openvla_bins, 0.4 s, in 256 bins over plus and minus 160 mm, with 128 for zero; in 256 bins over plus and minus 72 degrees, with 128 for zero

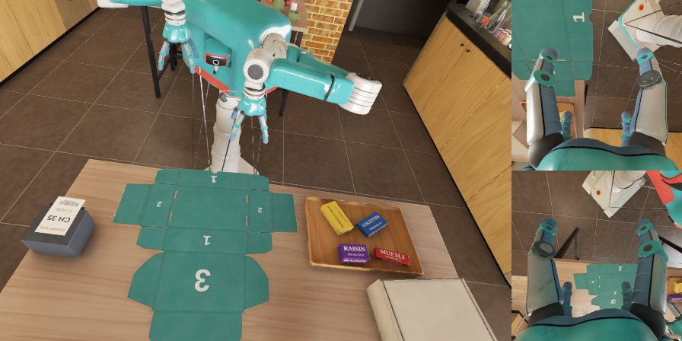R -261 -374 931, -13 65 75, 72 58 -38, 126, tips 0 -73 123, 72 0 123, 0 72 123, -72 0 123. L -22 -137 879, -13 65 75, -72 -58 38, 126, tips 0 73 123, 73 0 123, 0 -73 123, -73 0 123. Base. Camera 1636, 13 -65 -75

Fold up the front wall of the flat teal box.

128 128 128 128 128 128 255 128 128 128 128 128 128 128 128 128 128 128 128 128 128 128 128 128 128 255 128 128 128 128 128 128 128 128 128 128 128 128 153 123 157
